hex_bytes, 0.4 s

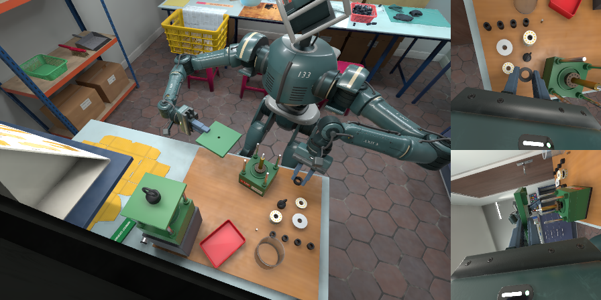R -75 568 496, 81 1 -58, -1 100 0, 9. L 252 638 334, -24 91 -32, -79 0 61, 27. Base. Camera 816, -1 81 59, 100 1 0

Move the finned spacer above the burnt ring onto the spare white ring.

800800800800800800FFF64A5C5B958A17ED6CCD45800800800
